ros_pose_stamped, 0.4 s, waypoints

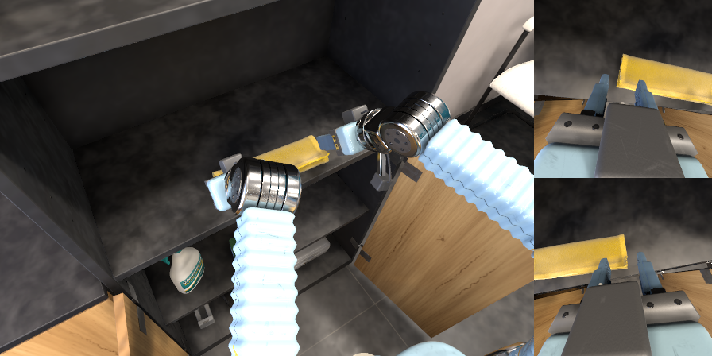R 585 -110 933, 67 -3 -74, -4 -100 0, 45. L 596 128 934, 67 -3 -74, -4 -100 0, 45. Camera 242 250 1437, 52 -30 -80, -51 -86 0
right_pose: {position: {x: 0.5853, y: -0.1098, z: 0.9333}, orientation: {x: 0.933, y: -0.019, z: 0.359, w: 0.009}}
right_gripper: {position: 0.0450}
left_pose: {position: {x: 0.5961, y: 0.1278, z: 0.9339}, orientation: {x: 0.933, y: -0.019, z: 0.358, w: 0.008}}
left_gripper: {position: 0.0445}

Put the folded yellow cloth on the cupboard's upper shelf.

right_pose: {position: {x: 0.6279, y: -0.1111, z: 0.8967}, orientation: {x: 0.951, y: -0.008, z: 0.303, w: -0.064}}
left_pose: {position: {x: 0.6434, y: 0.1269, z: 0.8970}, orientation: {x: 0.948, y: -0.056, z: 0.301, w: 0.085}}
